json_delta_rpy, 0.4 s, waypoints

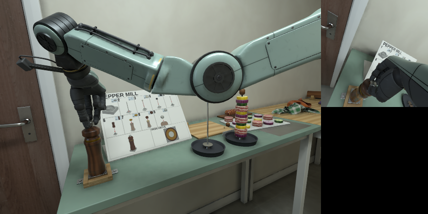R 810 135 200, 1 0 -100, 40 -92 0, 14, tips 21 38 148, 30 72 150, 8 71 148, -14 52 67. Base. Camera 404 488 325, 40 -90 -19, -92 -39 -6

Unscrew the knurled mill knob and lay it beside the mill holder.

{"arm": {"position": {"x": -0.1, "y": -1.2, "z": -9.2}, "rotation": {"roll": 0.4, "pitch": 0.5, "yaw": 29.3}, "grip": 0.00, "thumb": {"thumb_x": 1.9, "thumb_y": 32.0, "thumb_z": -13.0}, "index": {"index_x": -2.9, "index_y": -17.2, "index_z": -6.9}, "middle": {"middle_x": -1.0, "middle_y": -13.8, "middle_z": -5.9}, "ring": {"ring_x": -0.1, "ring_y": 0.2, "ring_z": 0.0}}}
